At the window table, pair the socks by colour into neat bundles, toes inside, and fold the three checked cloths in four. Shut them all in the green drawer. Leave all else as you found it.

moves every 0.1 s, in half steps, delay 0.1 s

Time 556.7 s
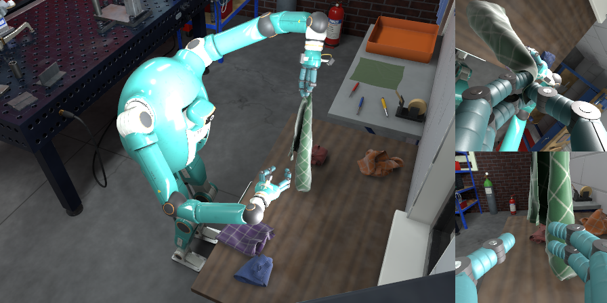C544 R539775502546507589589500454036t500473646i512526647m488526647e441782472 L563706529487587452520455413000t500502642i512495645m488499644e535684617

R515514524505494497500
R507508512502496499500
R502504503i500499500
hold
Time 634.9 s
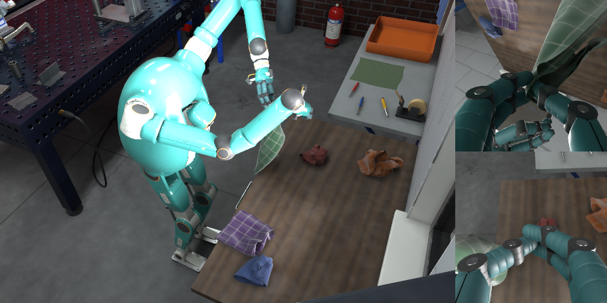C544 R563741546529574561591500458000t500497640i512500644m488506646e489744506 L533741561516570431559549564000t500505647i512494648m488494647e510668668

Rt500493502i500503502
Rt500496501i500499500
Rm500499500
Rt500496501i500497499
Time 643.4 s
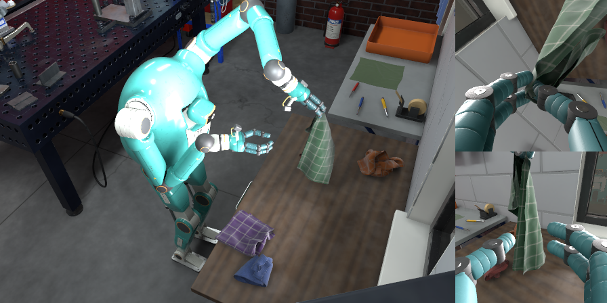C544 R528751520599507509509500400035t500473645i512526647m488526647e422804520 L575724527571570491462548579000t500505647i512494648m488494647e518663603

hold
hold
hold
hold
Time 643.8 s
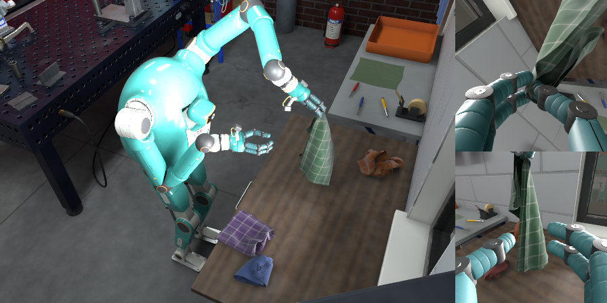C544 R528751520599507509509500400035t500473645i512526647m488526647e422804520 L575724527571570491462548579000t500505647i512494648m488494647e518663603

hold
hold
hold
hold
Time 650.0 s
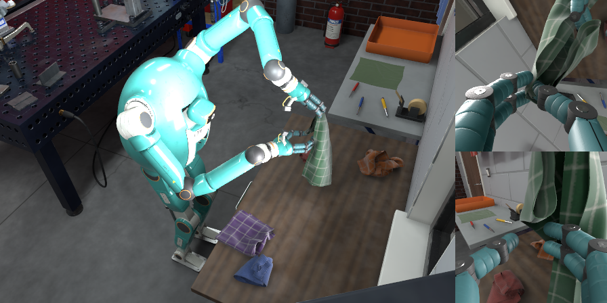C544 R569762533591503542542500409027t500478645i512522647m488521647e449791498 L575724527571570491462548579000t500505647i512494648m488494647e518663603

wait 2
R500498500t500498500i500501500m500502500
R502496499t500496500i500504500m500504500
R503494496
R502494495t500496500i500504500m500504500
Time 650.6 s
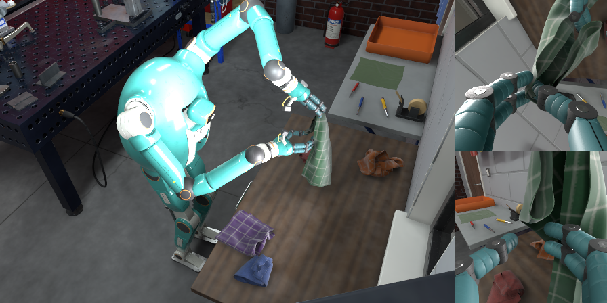C544 R569761533591503542542500409030t500476645i512523647m488523647e449791498 L575724527571570491462548579000t500505647i512494648m488494647e518663603

R502492495m500503500
R502486495
R501482497i500501500
R500480500
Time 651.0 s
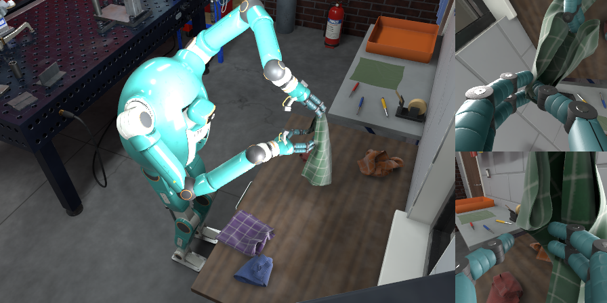C544 R569759532591503542542500409037t500472645i512526647m488527647e450790498 L575724527571570491462548579000t500505647i512494648m488494647e518663603

R500478500
R500478500
R500478500
R500478500
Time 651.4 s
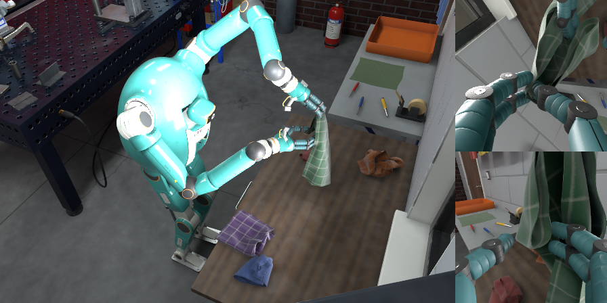C544 R569755532591503542542500409038t500472645i512527647m488527647e452789498 L575724527571570491462548579000t500505647i512494648m488494647e518663603

R500482500
R500488500
hold
R500498500
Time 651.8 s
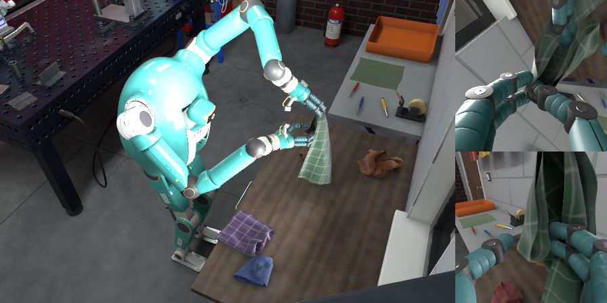C544 R569751532591504542542500409038t500472645i512527647m488527647e454788498 L575724527571570491462548579000t500505647i512494648m488494647e518663603

hold
hold
hold
hold
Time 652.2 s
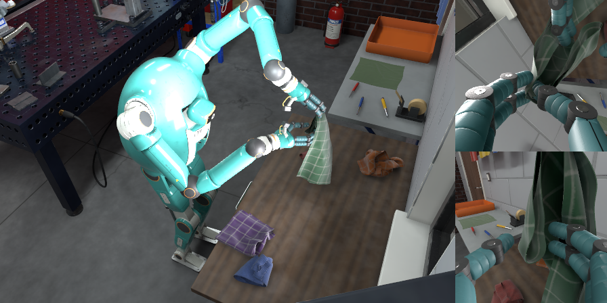C544 R569751532591503542542500409038t500472645i512527647m488527647e454788498 L575724527571570491462548579000t500505647i512494648m488494647e518663603

hold
hold
hold
hold
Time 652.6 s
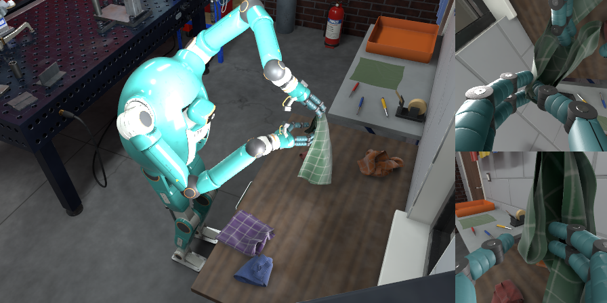C544 R569751532591503542542500409038t500472645i512527647m488527647e454788498 L575724527571570491462548579000t500505647i512494648m488494647e518663603

hold
hold
hold
hold
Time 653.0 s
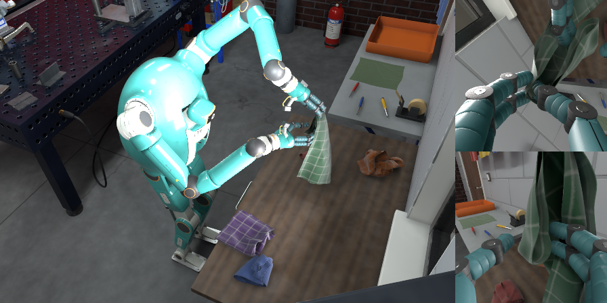C544 R569751532591503542542500409038t500472645i512527647m488527647e454788498 L575724527571570491462548579000t500505647i512494648m488494647e518663603

hold
hold
hold
hold
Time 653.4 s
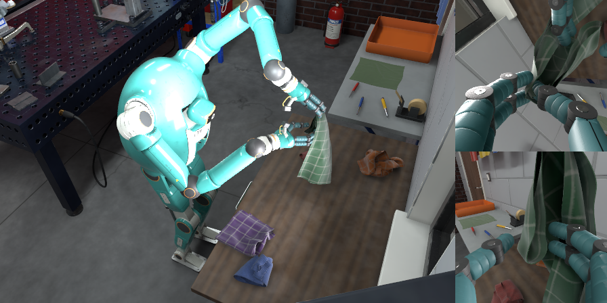C544 R569751532591503542542500409038t500472645i512527647m488527647e454788498 L575724527571570491462548579000t500505647i512494648m488494647e518663603

Rt500501500i500498500m500498500
Rt500502500
Rt500501500i500499500m500499500
Rt500503499i500498499m500498499
R501500502t500509498i500492498m500492498
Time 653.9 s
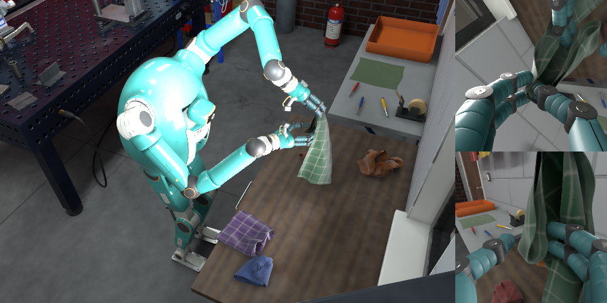C544 R569751532591503542542500409035t500473645i512525647m488525647e454788498 L575724527571570491462548579000t500505647i512494648m488494647e518663603

Rt500500501i500499500m500499500
Rt500505499i500495499m500496499
Rt500497501i500502501m500502501
Rt500500501i500500501m500500501
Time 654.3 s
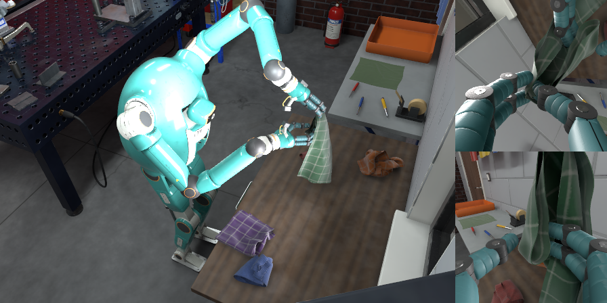C544 R569751532591503542542500409026t500478645i512521646m488521646e454788498 L575724527571570491462548579000t500505647i512494648m488494647e518663603

Rt500501500
Rt500500501
Rt500503499i500498499m500498499
Rt500509497i500493498m500493498
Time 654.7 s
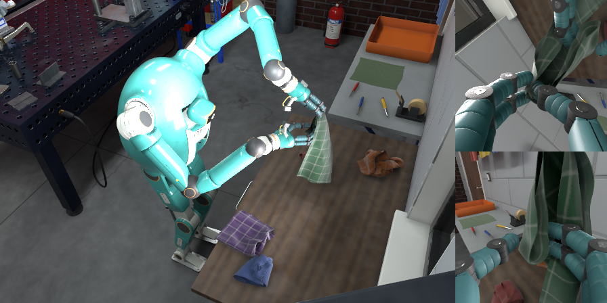C544 R569751532591503542542500409027t500478645i512522647m488522647e454788498 L575724527571570491462548579000t500505647i512494648m488494647e518663603

Rt500501500i500499500m500499500
Rt500505499i500496499m500496499
Rt500497502i500502501m500502501
R501502502t500505499i500496499m500496499
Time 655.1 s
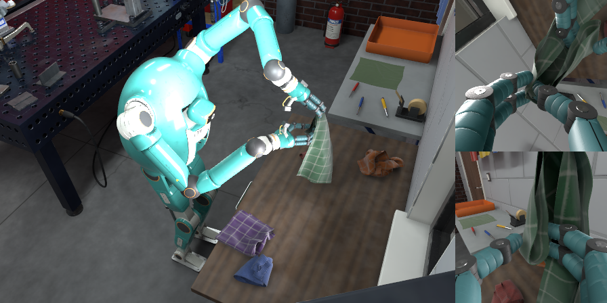C544 R569751532591503542542500409018t500483644i512518646m488518646e454788498 L575724527571570491462548579000t500505647i512494648m488494647e518663603

Rt500498501i500502501m500502501
Rt500505498i500496499m500496499
Rt500499501i500501501m500501501
Rt500505499i500497499m500497499
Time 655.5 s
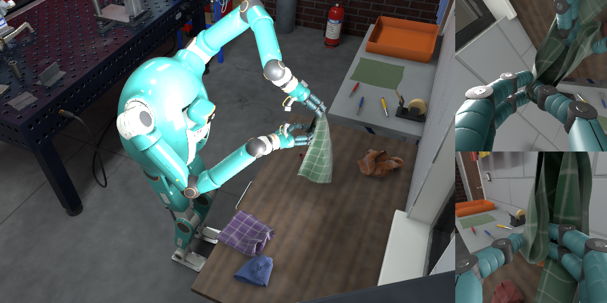C544 R569751532591503542542500409015t500484644i512517646m488517646e454788498 L575724527571570491462548579000t500505647i512494648m488494647e518663603

Rt500497501i500501501m500501501
R502500499t500505498i500495499m500495499
Rt500499501i500498501m500497501
Rt500503499i500498499m500498499
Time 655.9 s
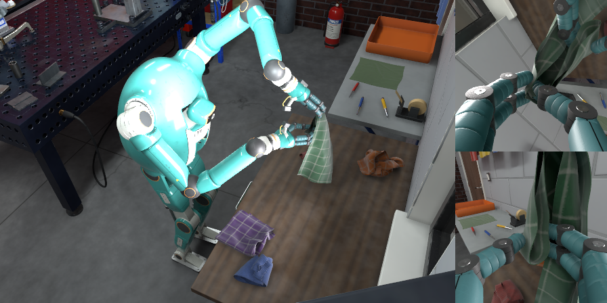C544 R570751532591503542542500409012t500486644i512515646m488515646e454788498 L575724527571570491462548579000t500505647i512494648m488494647e518663603

Rt500510497i500493498m500493498
Rt500516493i500488495m500489495
hold
Rt500511495i500490497m500490497
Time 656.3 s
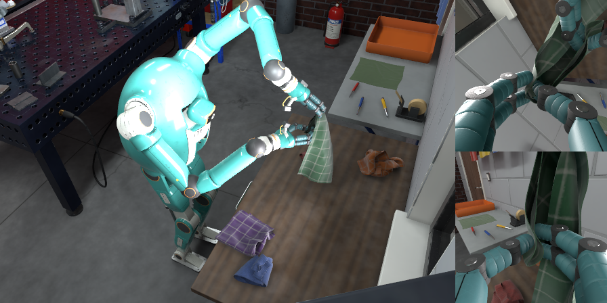C544 R570751532591503542542500409000t500494641i512509644m488510644e454788498 L575724527571570491462548579000t500505647i512494648m488494647e518663603

R501500502i500492497m500491497
Rt500514493i500489495m500487495
Ri500489495
Rt500515492i500488495m500486494
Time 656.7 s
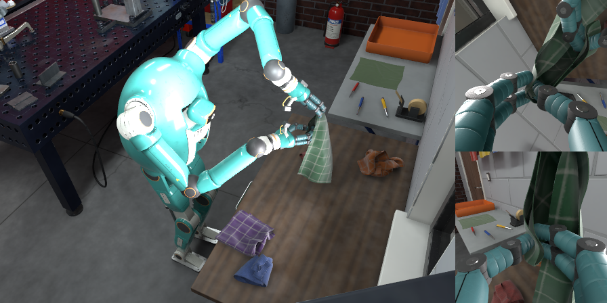C544 R570751533591503542542500409000t500495642i512508644m488510645e454788498 L575724527570570491462548579000t500505647i512494648m488494647e518663603

hold
Rt500516492
Ri500487494m500485493
Rt500516491
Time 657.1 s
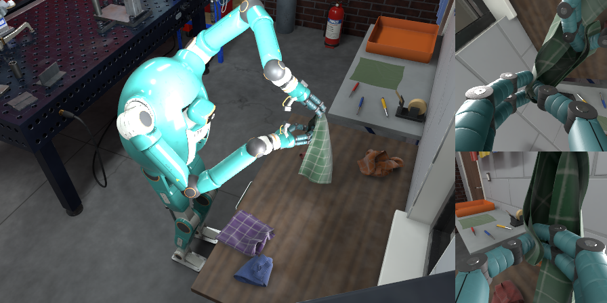C544 R570751533591503542542500409000t500495642i512508645m488510645e454788498 L575724527571570491462548579000t500505647i512494648m488494647e518663603

R500502500i500486494m500484493
hold
hold
Rt500516491
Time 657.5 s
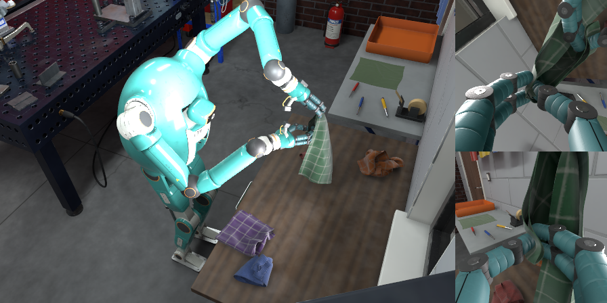C544 R570751533591503542542500409000t500496642i512507645m488510645e454788498 L575724527570570491462548579000t500505647i512494648m488494647e518663603

Ri500486493
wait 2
R495498503499500503500 L498500501502494504500
R489498505498502505500 L496500502501488506500
R485496510497506508500 L496500502500480509500
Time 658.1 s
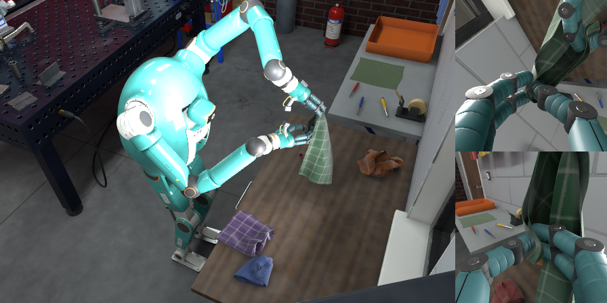C544 R569751533591505542542500409000t500496642i512507645m488509645e454788498 L575724527569572494459547578000t500505647i512494648m488494647e517663602

R481496511496508511500 L495502503500474509500
R478496511495508513500 L493502504501472511500
R478496509495508513500 L493500504501472511500
R478496511495508513500e504498509 L495500503501472511500e491510467
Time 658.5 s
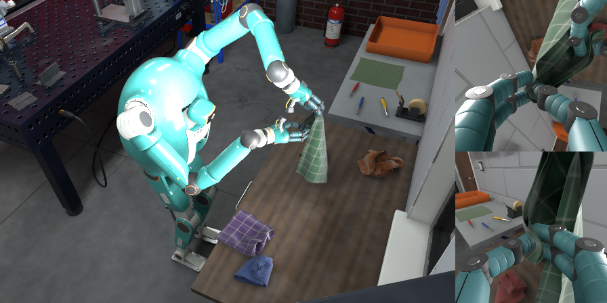C544 R565750535592514536537500407000t500496642i512507645m488509645e454789503 L573724529564577506441543569000t500505647i512494648m488494647e517665597

R477496511495508513500e506498508 L493500504501472511500
R477494511495506512500e509498514 L493500504499474512500
R477496513495506513500e510496515 L491502504499474512500
R477494513495508513500 L490500507498472510500
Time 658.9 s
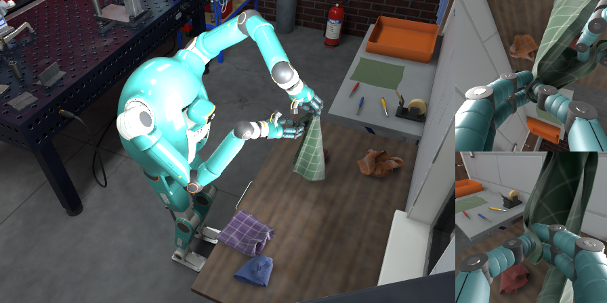C544 R560750537592524531532500405000t500496642i512507645m488509645e455789506 L572725530554582518425537555000t500505647i512494648m488494647e516668590

R473492513497508512500 L486500509495472509500
R472492516498506514500 L487504511494472510500
R474492515498506514500 L487502511494472510500
R474492515496506515500 L487502511495472509500
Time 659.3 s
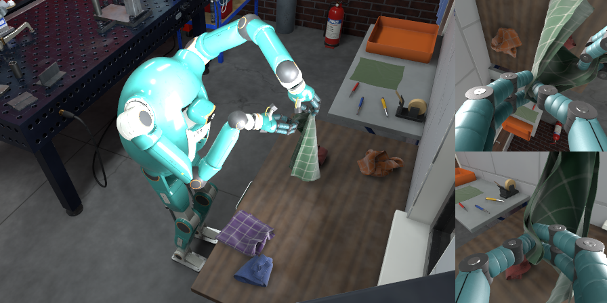C544 R554748540591534525526501404000t500496642i512507645m488509645e458788509 L568725532544586526413533536000t500505647i512494648m488494647e515671586

R474494515495506513500 L487502511495472509500
R474492515497506512500 L486500511494472510500
R472492516498506514500 L486502511494472510500
R473492518496506515500 L488502512495472509500
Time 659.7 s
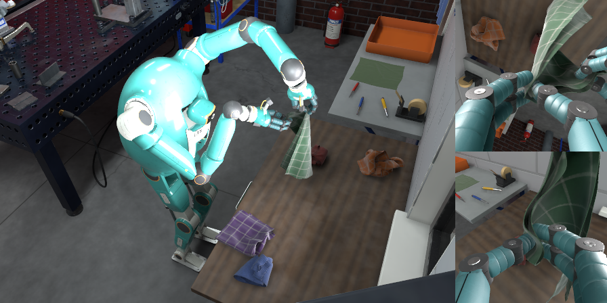C544 R548747543588543520522501402000t500496642i512507645m488509645e462785513 L565725534532590530405528515000t500505646i512494648m488494647e516673585

R475494517496506515500t500516491 L488502512495472509500e501502497
R474492515497506512500 L487502511494472510500
R474492515497506512500 L486500511494472510500
R474488515498506514500 L486500511495472509500
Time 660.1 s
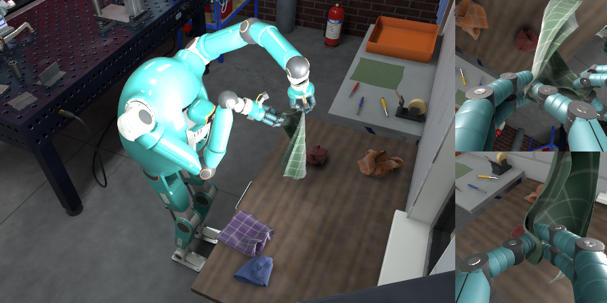C544 R542745546584552515517500402000t500496642i512507645m488510645e466782516 L562726537519593531403522493000t500505646i512494648m488494647e517673585

R476488514498506514500e525470510 L488502512497472508500
R479490512499506512500e526470490 L491504509496476506500
R486490511498504510500e532460456 L493502508498482505500
R489488514e543426388 L492504506498486505500
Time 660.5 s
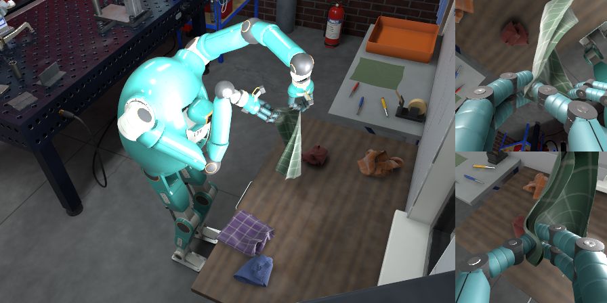C544 R537743549579560511513501401000t500496642i512507645m488509645e472776518 L559726539508595531405517474000t500505646i512494648m488494647e518674586

R486490507500504509500e545392356 L492502506497484504500
R478494500500508513500e536396400 L488504508498478505500
R475490508501508515500e531402440 L488504512499472507500
R474486515501506515500e528398457 L487502515497470508500
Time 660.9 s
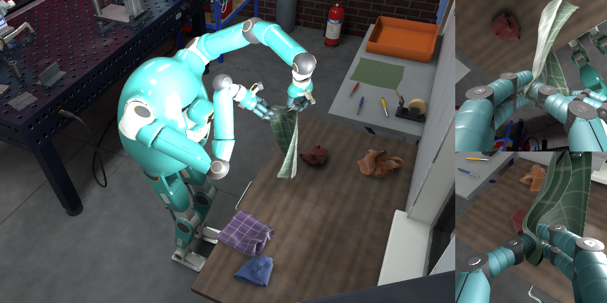C544 R533741550575565507508500400000t500496642i512507645m488509645e480757495 L557727540500595530409513461000t500505646i512494648m488494647e519674588

R473484513499506516500e523402469 L487502515496472506500
R474486510499506516500e516412483 L486504513497472508500
R474486510499506516500e514420491 L486502511497470508500
R475484512500506518500e511428499 L486504511497470508500
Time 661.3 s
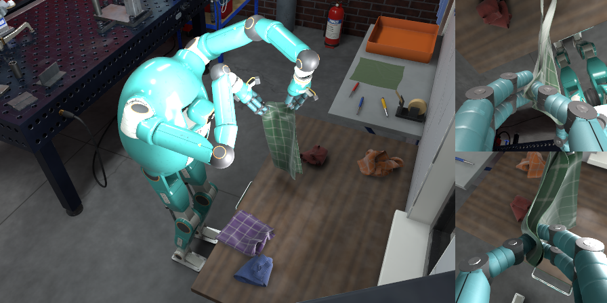C544 R527738553568573502503500400000t500496642i512507645m488509645e486737489 L553728544489596527419507441000t500505646i512494648m488494647e521674591

R477484513500506518500e509436505 L486504513496470506500
R481482511501502520500e506442504 L486502513498470505500
R485484510501500520500e503450501 L488502512501472506500
R484482508501500520500e501450502 L489504510501472506500
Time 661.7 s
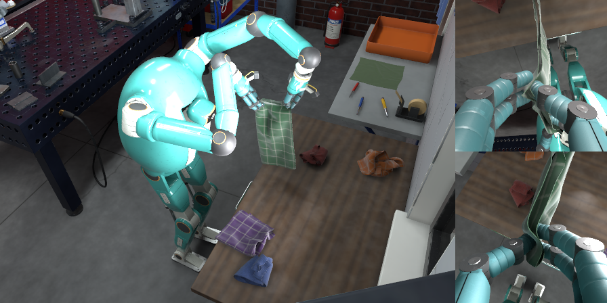C544 R522735555557582500500500400000t500496642i512507645m488509645e488722489 L550729546479595522435503424000t500505646i512494648m488494647e523673597

R484482508502500521500e499450503 L489502510500470504500
R485482510500500522500m500484493e499452503 L487504511500470504500
R486484509501500520500e497454504 L488502512498472505500
R490486507501500515500e496464502 L491502509500478504500e513504527
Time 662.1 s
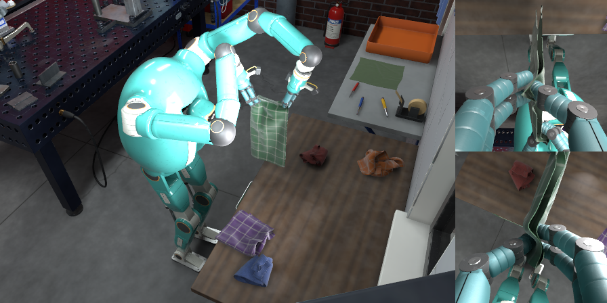C544 R518731557543590500500500400000t500496642i512507645m488509645e488711490 L547730548471594516453501412000t500505646i512494648m488494647e525672601

R493492504501498511500t500516491e496476502 L494502505501486502500m500511495e513508518
R496496502 L499502503501492502500m500510495
hold
R498500501
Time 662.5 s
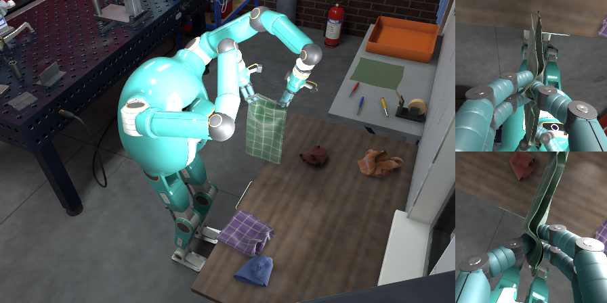C544 R517730558538593500500500400000t500496642i512507645m488509645e487706490 L546730549468594513462500408000t500505646i512494648m488494647e526672606

hold
hold
Ri500485493
hold
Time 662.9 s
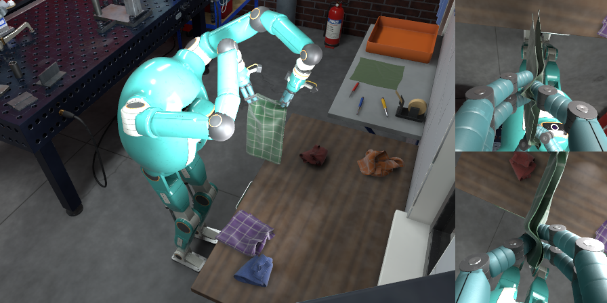C544 R517730558538593500501500400000t500496642i512508645m488509645e487706490 L546730549468594514461500408000t500505646i512494648m488494647e526673606

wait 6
B500501500
B500503499
L500500500 B500506499
B500509498
B501512498
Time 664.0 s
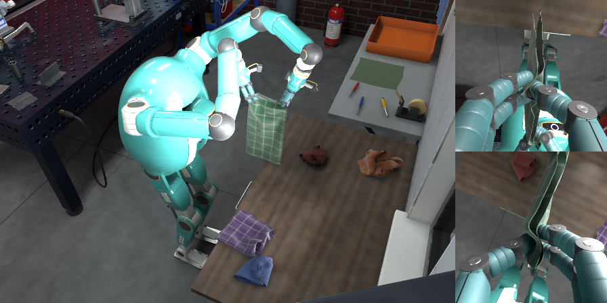C544 R517730559538593500500500400000t500496642i512508645m488509645e487706491 L547730550468594514461500408000t500505646i512494648m488494647e527673607

B501515497
B501518497
B501521496
B501523496
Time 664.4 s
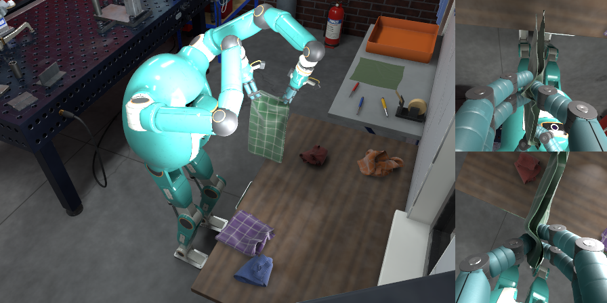C544 R521730564538593500499500400000t500496642i512508645m488509645e490706496 L550730555468594514460500408000t500505646i512494648m488494647e530673611

B501525495
B501527495
B501529495
B501531494
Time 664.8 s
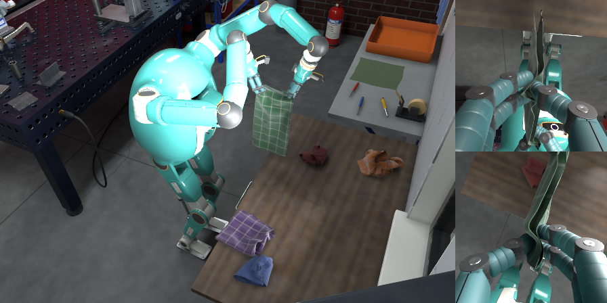C544 R526730573538593500498500400000t500496642i512508645m488509645e494706505 L555730564469594514459500409000t500505646i512494648m488494647e536673620

B501533494
B501535494
B502536493
B502537493
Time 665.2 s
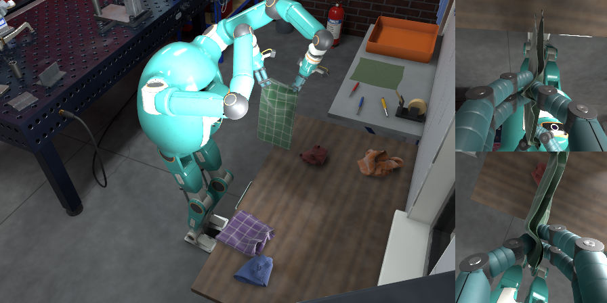C544 R532730585538593499496500400000t500497642i512508645m488509645e499706516 L561730575469594515457500410000t500505646i512494648m488494647e543673630

B502538493
B502538493
B501539493
B501540493
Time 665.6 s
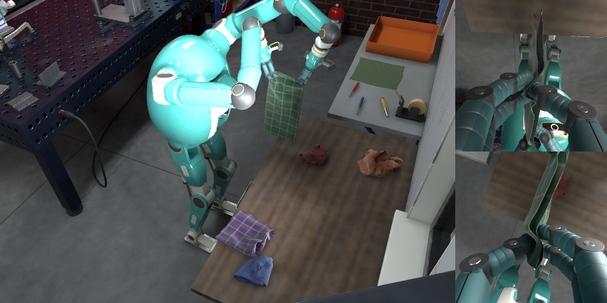C544 R540730597538593498494500400000t500497642i512508645m488509645e505706530 L569730586469594516455500411000t500505646i512494648m488494647e552673642

B502540493
B502539492
B502539492
B502538493
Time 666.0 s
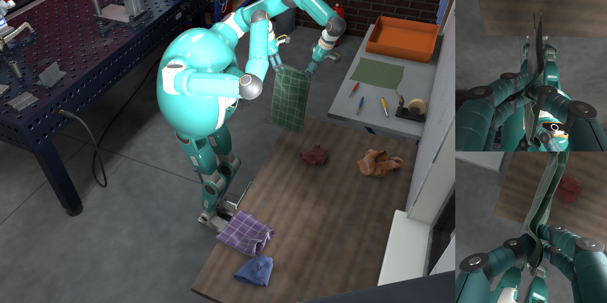C544 R549730610538593497492500400000t500497642i512508645m488509645e513706543 L578730599469594516453500412000t500505646i512494648m488494647e562672655

B501537493
B501536493
B501535494
B502534494
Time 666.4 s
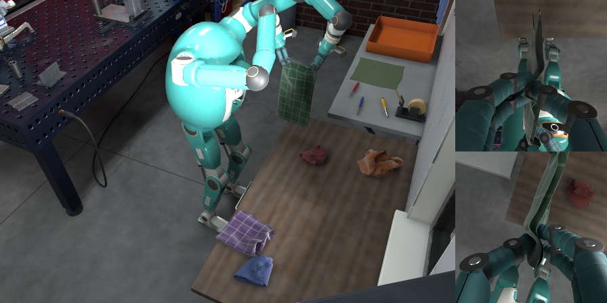C544 R557730622538593496490500401000t500497642i512508645m488509645e519706556 L585730610470594517451500413000t500505646i512494648m488494647e571673667

B502531494
B501530494
B501528495
B501526496
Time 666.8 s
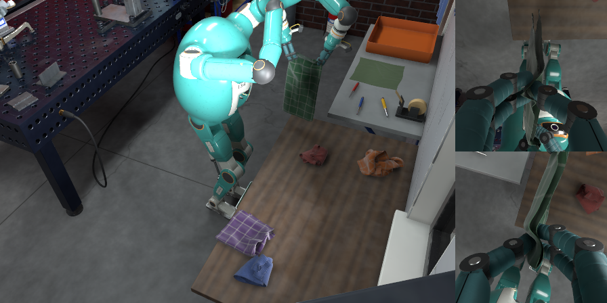C544 R565730632537593496488500401000t500497642i512508645m488509645e526706567 L593730619470594518450500413000t500505646i512494648m488494647e579673677

B501524496
B501521496
B501518496
L499500498 B501515497
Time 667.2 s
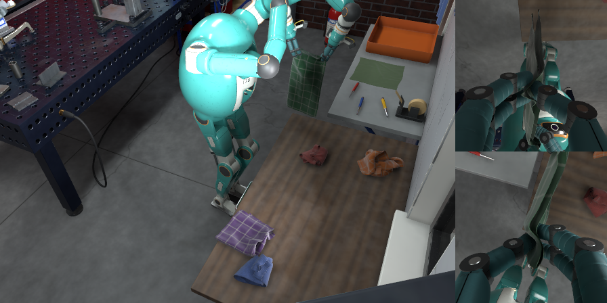C544 R570730639537593495487500401000t500497642i512508645m488509645e531706575 L598730627470594518449500414000t500505646i512494648m488494647e586673684

B500513498
B500510498
B500507498
B500504499
